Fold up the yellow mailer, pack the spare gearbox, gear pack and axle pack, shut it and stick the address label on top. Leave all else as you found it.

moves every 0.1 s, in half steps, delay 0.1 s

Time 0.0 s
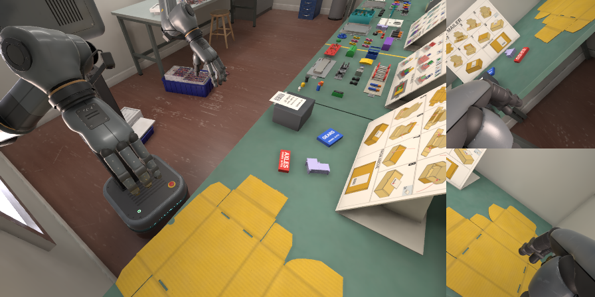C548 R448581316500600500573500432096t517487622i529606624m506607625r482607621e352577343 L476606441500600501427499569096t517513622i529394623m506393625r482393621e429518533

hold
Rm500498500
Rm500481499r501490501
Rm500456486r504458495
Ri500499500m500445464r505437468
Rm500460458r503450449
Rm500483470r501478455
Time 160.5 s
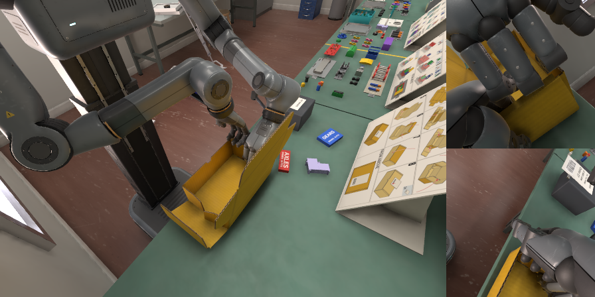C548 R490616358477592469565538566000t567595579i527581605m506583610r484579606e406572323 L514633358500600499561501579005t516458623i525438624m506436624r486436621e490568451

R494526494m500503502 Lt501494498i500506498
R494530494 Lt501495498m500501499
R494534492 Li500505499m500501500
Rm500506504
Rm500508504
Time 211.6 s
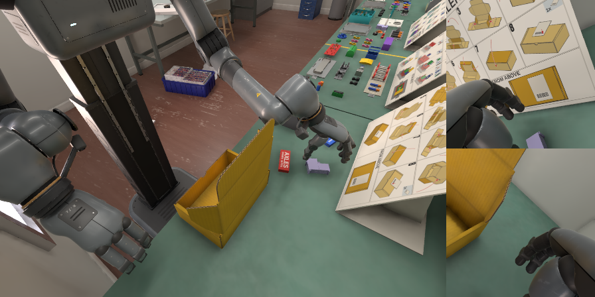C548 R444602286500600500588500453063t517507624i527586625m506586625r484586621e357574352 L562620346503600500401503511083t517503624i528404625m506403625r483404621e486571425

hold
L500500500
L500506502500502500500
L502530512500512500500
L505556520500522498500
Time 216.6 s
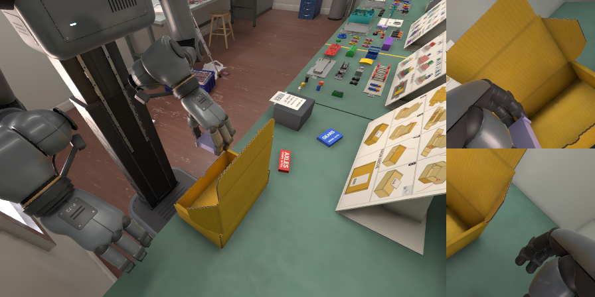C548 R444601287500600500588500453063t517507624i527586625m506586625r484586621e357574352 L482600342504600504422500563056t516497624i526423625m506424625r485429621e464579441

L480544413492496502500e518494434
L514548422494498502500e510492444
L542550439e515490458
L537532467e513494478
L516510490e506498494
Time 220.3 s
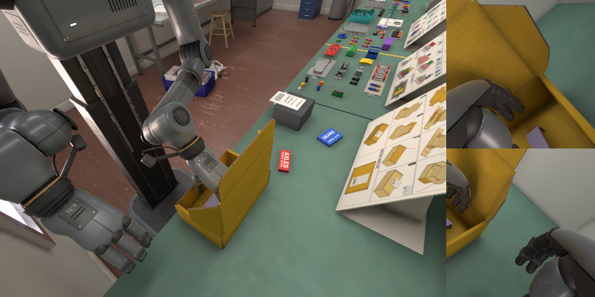C548 R444602286500600500588500453063t517507624i527586625m506586625r484586621e357574352 L483620319503600497421504561076t517500624i528408625m506407625r483407621e472576425

L452444561504502500500t500502499i500497500m500499500e499504540
L480462579510508498500e490508558
L519470593514512498500m500499500
L543478597516514498500t500501500
L553480594516514498500
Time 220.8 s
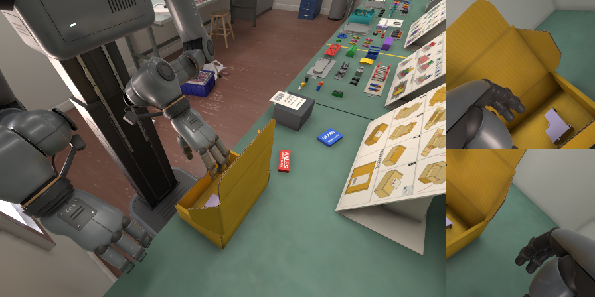C548 R444601287500600500588500453063t517507624i527586625m506586625r484586621e357574352 L480604339504600504425500566076t517499624i528407625m506407624r483407621e475576442

L562484588514512498500
L566488580510512498500e534470579
L576492574508512500500e536462581
L584496566504510500500e530458575
L590502559502508498500e526456569
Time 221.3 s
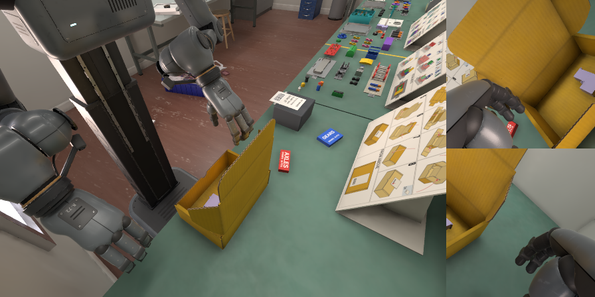C548 R444601287500600500588500453063t517507624i527586625m506586625r484586621e357574352 L496601360505599513433494574076t517500624i528407625m506407624r483407621e482570460

L595508549500508500500e524454561
L599514539498506500500e523458547
L603518533496504500500
L601520527494504500500
L603522523494504500500
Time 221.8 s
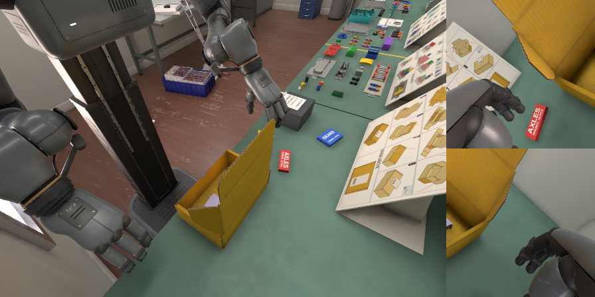C548 R444602287500600500588500453063t517507624i527586625m506586625r484586621e357574352 L523604373506599511438495578076t517500624i528407625m506407624r483407621e489558475

L606524519494504502500
L602526515492504502500
L604528513492504502500
L604530511492504502500
L604530507492502502500
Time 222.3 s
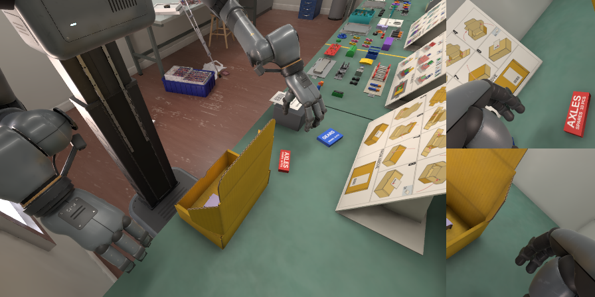C548 R444601287500600500588500453063t517507624i527586625m506586625r484586621e357574352 L551611378504600505442498581076t517500624i528407625m506406624r483407621e496552475

L600532507492502502500
L600532507492502502500
L594530507492502500500
L556518504
L516504500
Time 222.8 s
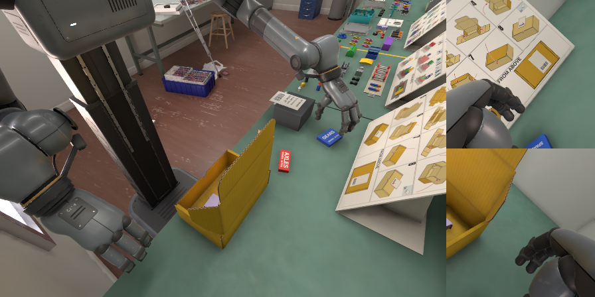C548 R444601287500600500588500453063t517507624i527586625m506586625r484586621e357574353 L580620380502600497444503582076t517500624i528407625m506406624r483407621e507549464

hold
hold
hold
hold
L500502500
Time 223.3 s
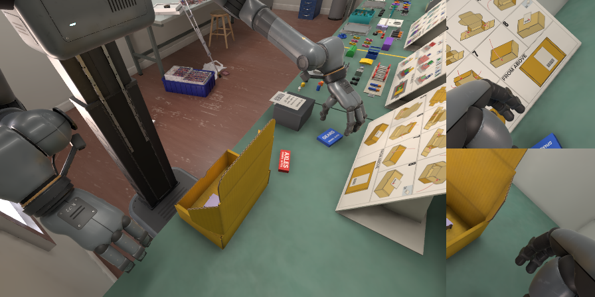C548 R444601287500600500588500453063t517507624i527586625m506586625r484586621e357574352 L582620380503600497444504582076t517500624i528407625m506406624r483407621e508549463

L498502500
L498502500
hold
hold
L502532508500498500500r500501500
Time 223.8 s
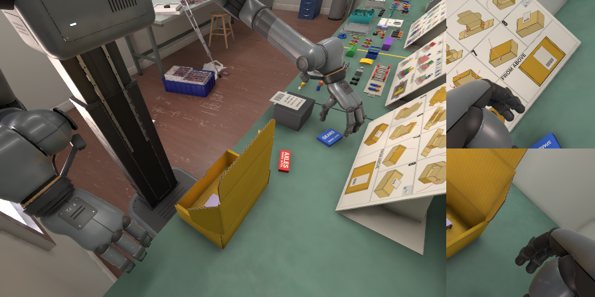C548 R444601287500600500588500453063t517507624i527586625m506586625r484586621e357574352 L582621380503600497444504582076t517500624i528407625m506406624r483407621e507549463

L502564516500496500500t500496500i500502500m500502500
L502570514500496500500t500499500
L502554504500498500500t500496500i500502500
L500540500t500501500i500500499
L500528500t500501500i500499500
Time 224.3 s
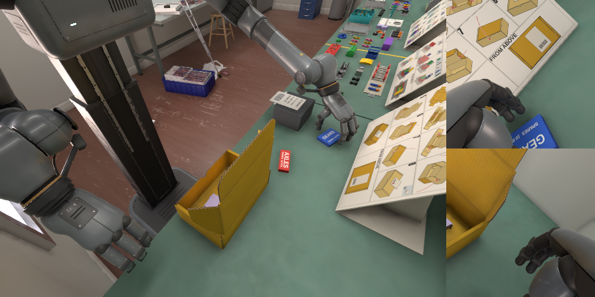C548 R444601287500600500588500453063t517507624i527586625m506586625r484586621e357574352 L582635382502600497442504581072t517497624i528409625m506408624r483407621e506554457

L500516500i500499500
hold
hold
hold
L498510504t500494500i499506500m500505500r500504500
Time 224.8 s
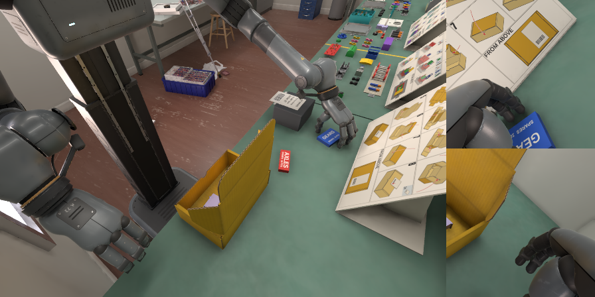C548 R444602287500600500588500453063t517507624i527586625m506586625r484586621e357574353 L582636382502600498442503581074t516499623i528408625m506408624r483407621e506554456

L496504504
L498502504i499506500m500505500r500504500
Lt501494500i499506500m500505500r500504500
Lt500494500i499505500m500505500r500504500
Lt500494500i499505500m500505500r500505500
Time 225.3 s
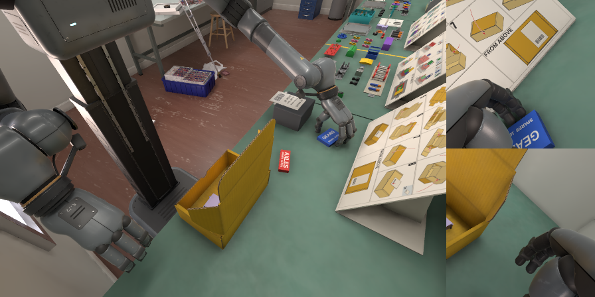C548 R444601287500600500588500453063t517507624i527586625m506586625r484586621e357574352 L582636382502600498442503581065t517497623i527416625m506415624r484412621e506554457

Lt500493500i500505500m500505500r500505500
Li500505500m500505500r500505500
Lt500493500i500505500m500505500r500505500
Lt500493500i500505500m500505500r500505500
Li500505500m500505500r500505500
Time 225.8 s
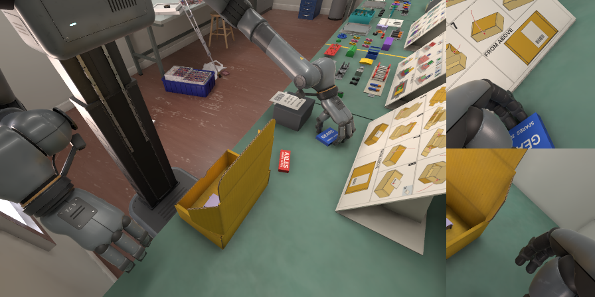C548 R444601287500600500588500453063t517507624i527586625m506586625r484586621e357574352 L582636382502600498442503581053t516493623i526423625m506423624r484420621e506554457

Lt500498500i500505500m500505500r500505500
Lt501494501i500501500m500500499r501507500
L500498500t501489500i500502499m500500499
L498472500t501483499i500504499m500501499r500502499
L494442498t500485499i500505499m500502500r500503499
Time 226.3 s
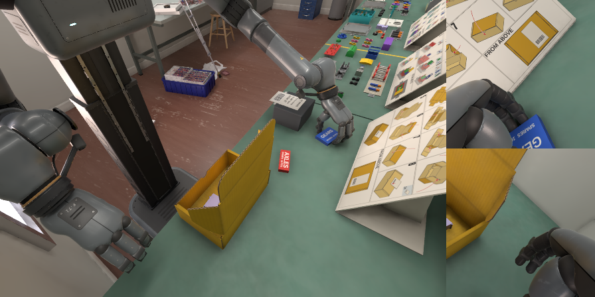C548 R444601287500600500588500453063t517507624i527586625m506586625r484586621e357574352 L582636382502600497442503581049t517491624i526427625m506425624r485427622e506554457

L474428483500496498500t500486499i499507499m500504500r500503499
L449432469502490498500r500502499
L429446460502488498500
L415456456502488496500m500503499
L405468467502486498500
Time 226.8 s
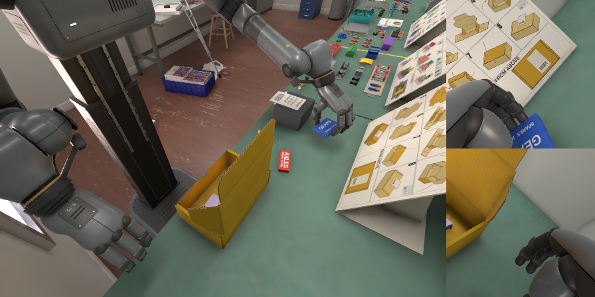C548 R444601287500600500588500453063t517507624i527586625m506586625r484586621e357574352 L570618375504600499436504577047t517490624i526426625m506426625r485426621e499556466

L398476483502486498500e453526521
L394488495502490498500
L392496503502490500500
L394502509502490500500
L394506511500492500500
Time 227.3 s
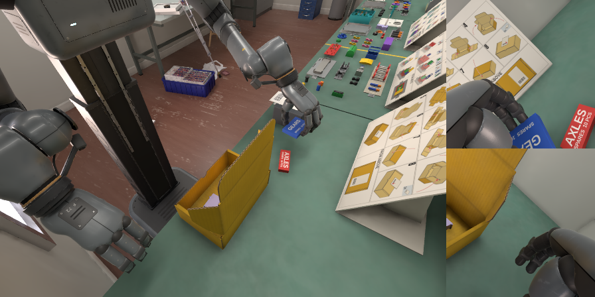C548 R444601287500600500588500453063t517507624i527586625m506586625r484586621e357574352 L544614372506600500428504570047t517490624i526426625m506426624r485426621e487562471

L394508507500494500500
L394508501500494502500
L396504487500494502500
L401500471500496502500e454522483
L407496451500496502500e467526465
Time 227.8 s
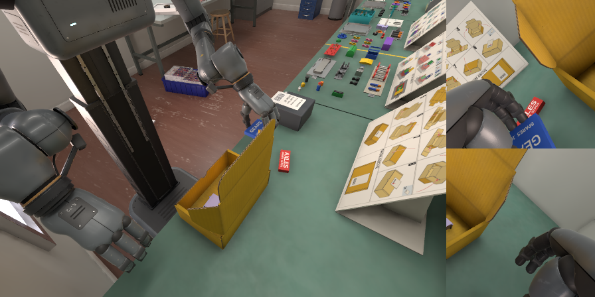C548 R444601287500600500588500453063t517507624i527586625m506586625r484586621e357574352 L514615372506600500424504564047t517490624i526426625m506426624r485426621e469568474

L416490436498496504500e472532445
L430482422e480534429
L444480414498498502500t499487499r500501500e488532418
L455480407498498504500e495528408
L469486407498498504500e501520406
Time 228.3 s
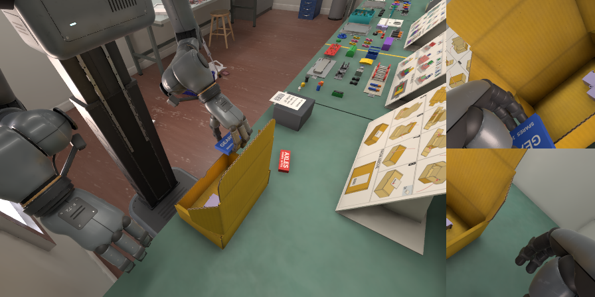C548 R444601287500600500588500453063t517507624i527586625m506586625r484586621e357574353 L493611354505600499422504562047t516489624i526426625m506426624r485426621e462576458

L508510418
L542534433e538500441
L537528463498500502500e537496471
L516510490
hold
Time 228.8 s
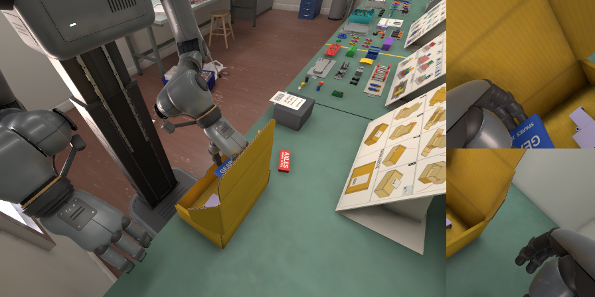C548 R444602286500600500588500453063t517507624i527586625m506586625r484586621e357574353 L495614334503600498421503561047t515489623i526427625m506425624r485425621e467578439

hold
hold
hold
L504500500
Lt502487499
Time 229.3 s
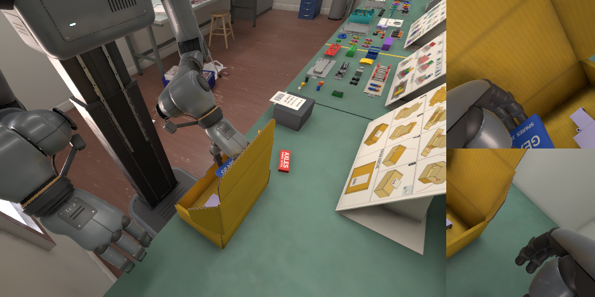C548 R444602286500600500588500453063t517507624i527586625m506586625r484586621e357574352 L495614334503600498421503561047t515489623i526427625m506425624r485425621e467578439

hold
hold
L506538496
L510574494
L508582496500498498500
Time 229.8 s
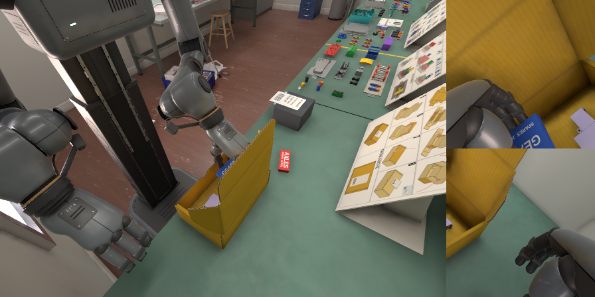C548 R444601287500600500588500453063t517507624i527586625m506586625r484586621e357574352 L496617334503600498421503561047t516489623i526426625m506425624r485425621e468578439

L504572498
L500556500
L498538500
L498520500
L500508502
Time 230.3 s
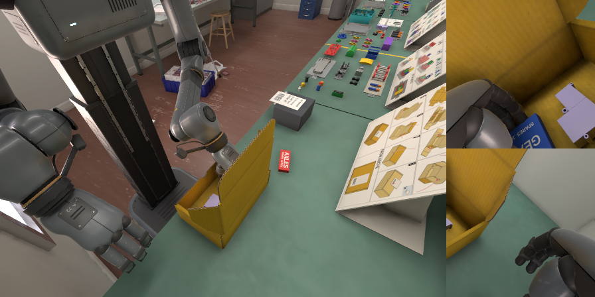C548 R444601287500600500588500453063t517507624i527586625m506586625r484586621e357574352 L497635333504600498420504560047t516490623i526427625m506425624r485425621e466578438

hold
L500508502500500500500
Lt501490499i500505499m500503499r500501500
Lt500497500i500502500m500501500
Lt500501500i500499500m500499500r500499500
Lt500501500i500499500m500499500
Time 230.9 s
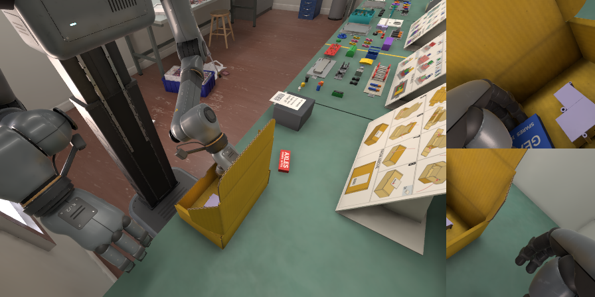C548 R444601287500600500588500453063t517507624i527586625m506586625r484586621e357574352 L497635333503600498420504561048t516490623i526426625m506425624r485425621e466578438

Lt500502500i500498500m500498500r500498500
Lt500503500i500498500m500498500r500497500
Lt500507500i501493500m500492500r499492500
Lt501511500i501487500m500488500r499488500
Lt501512500i501489500r499491500
Lt501512500i501494500m500495500
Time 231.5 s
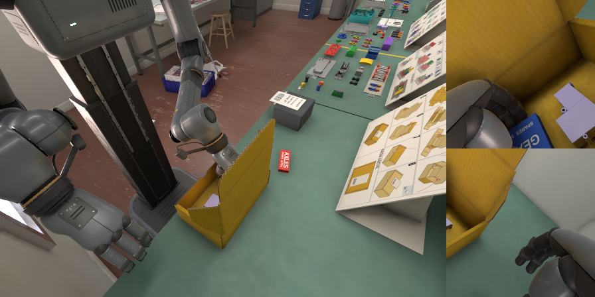C548 R444601287500600500588500453063t517507624i527586625m506586625r484586621e357574352 L497635333503600498420504560059t516492623i527417625m506416625r484416621e466578438

Lt501510500i500499500
hold
Lt501500500
Lt500490501i500504500m500502500
Lt501478500i499510500m500505499
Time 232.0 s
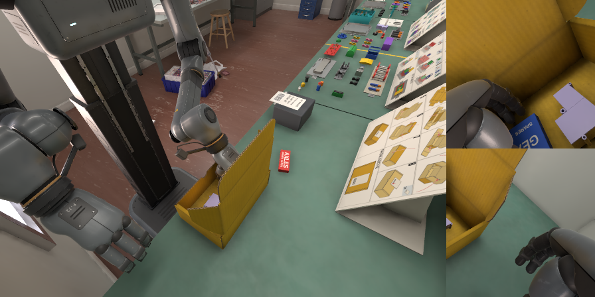C548 R444601287500600500588500453063t517507624i527586625m506586625r484586621e357574352 L497635333503600498420503560074t517502624i527411625m506411625r484411621e466578438

L500506502t501468498i499515499m500508499
Lt502472498i499511499
Lt501505499i501490500m500495501
Lt501512500i501488500
Lt501514500i501488500m500494501
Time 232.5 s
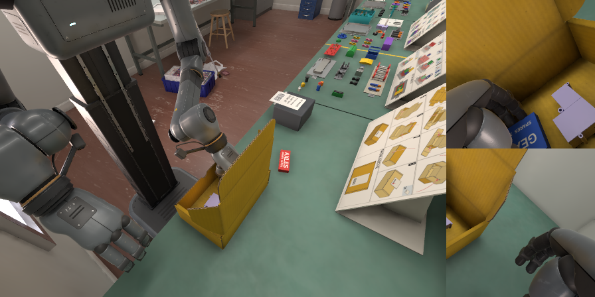C548 R444601287500600500588500453063t517507624i527586625m506586625r484586621e357574352 L497635333503600498420503561054t517487623i527416625m506415624r484411621e466578438

Lt500513500i500497500m500498500
Lt500512499i500501500
Lt500510499
Lt500508499
L498500504t500506499
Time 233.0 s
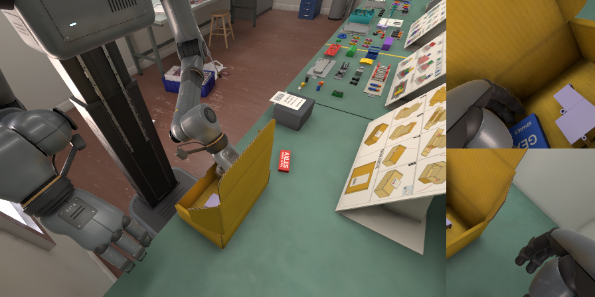C548 R444601287500600500588500453063t517507624i527586625m506586625r484586621e357574352 L497635333503600498420504560070t517498623i527411625m506411625r484411621e466578438

L498460506t500504499e508498510
L496414504t500499500
L490396508t500494501
L480400517t500494501
L461424539502500500500
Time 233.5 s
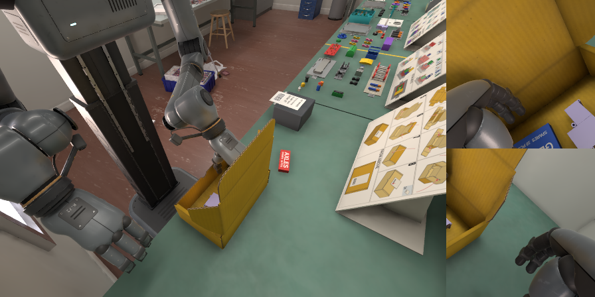C548 R444601287500600500588500453063t517507624i527586625m506586625r484586621e357574352 L495617334503600497420504560071t517499623i527411625m506411625r484411621e466578441

L452452561504498498500t500498500e479500545
L484488578510494492500e488496556
L524516587514490490500e498490558
L550526585516488488500e506486554
L564524578518488489500e511486544
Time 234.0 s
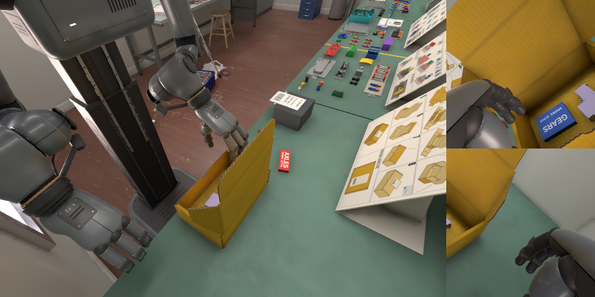C548 R444601287500600500588500453063t517507624i527586625m506586625r484586621e357574352 L491610351508600504418504557068t517496623i527411625m506411625r484411621e463577453

L576516564516488490500e519488529
L587508548512488492500e526492513
L597500525508486496500e534496495
L604494503502488500500
L601500479492490504500
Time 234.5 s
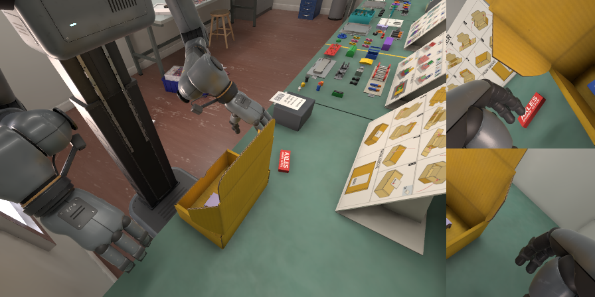C548 R444601287500600500588500453063t517507624i527586625m506586625r484586621e357574352 L516614367513597518411504546068t517496623i527411625m506411625r484411621e471574457

L595512461482490507500
L579528452474492511500
L561538452472494511500
L533526469480496507500
L508508490
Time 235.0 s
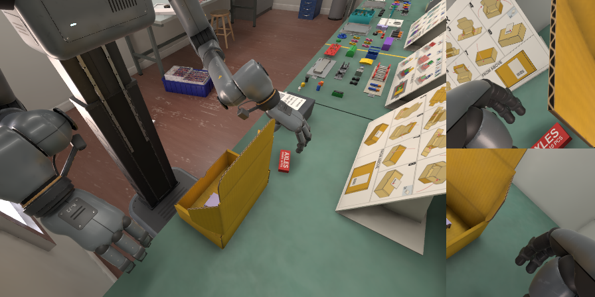C548 R444602287500600500588500453063t517507624i527586625m506586625r484586621e357574352 L537619357504600502408503539068t517496623i527411625m506411625r484411621e477575449

hold
hold
hold
hold
L498502498
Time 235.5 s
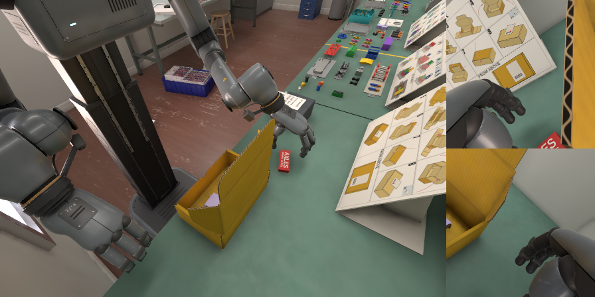C548 R444601287500600500588500453063t517507624i527586625m506586625r484586621e357574352 L538620356503600498408504538068t517496623i527411625m506411625r484411621e477575448

hold
hold
hold
L503530524492504502500t500494500i500505500m500505500r500505500e497494534
L509560544486510502500
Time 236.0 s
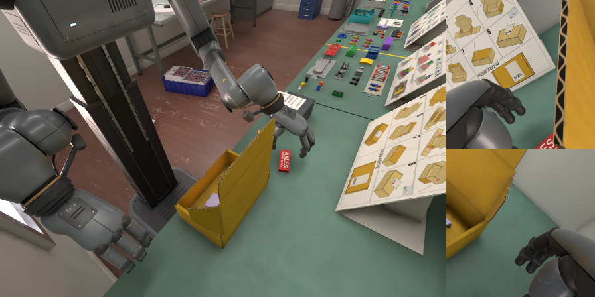C548 R444601286500600500588500453063t517507624i527586625m506586625r484586621e357574352 L538621355503600497408504539068t517496623i527411625m506411625r484411621e477575448

L507568538490508502500t500495500i500505500m500505500r500505500
L502558516t500497500i500502500m500501500r500503500
R500500498 L500546502498500500500t500490500i500505500m500503500
L500534498t500498500i500501500m500501500
L500518500t500492500i500505500m500504500
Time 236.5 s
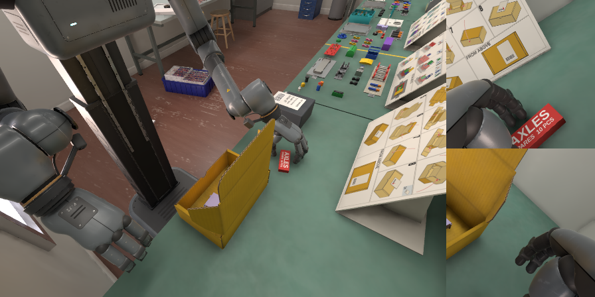C548 R444601287500600500588500453063t517507624i527586625m506586625r484586621e357574352 L539636361502600491410506543054t516488623i527419625m506417625r484417621e474574455

L500520502t501500500i500499500m500501500
Lm500499500
R504502498 Lt502502501m500499500
L500518502t502497501i500503500m500504500r500503500
R502500498 L496510500t502494501i500505500m500505500r500505500
